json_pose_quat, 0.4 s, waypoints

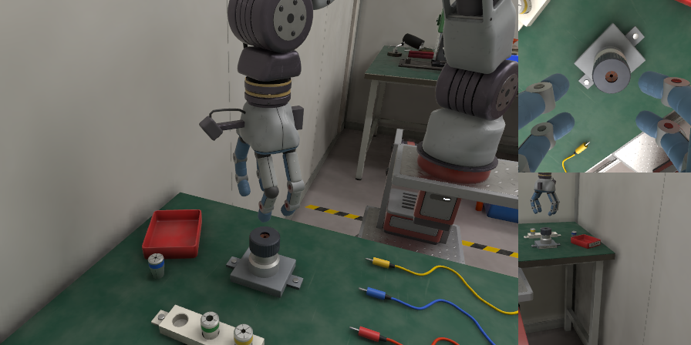R 778 -309 926, -1 0 -100, -68 -73 0, 54, tips 18 -35 147, 18 35 147, -18 35 147, -18 -35 147. Base. Camera 1200 -150 1213, -82 -33 -48, -38 93 1
{"arm": {"position": [0.778, -0.309, 0.926], "rotation": [0.001, 0.930, -0.368, -0.003], "gripper": 0.054, "thumb": [0.018, -0.035, 0.147], "index": [0.018, 0.035, 0.147], "middle": [-0.018, 0.035, 0.147], "ring": [-0.018, -0.035, 0.147]}, "base": [0.000, 0.000, 0.000]}

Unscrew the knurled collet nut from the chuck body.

{"arm": {"position": [0.772, -0.311, 0.897], "rotation": [-0.003, 0.834, -0.551, -0.002]}}
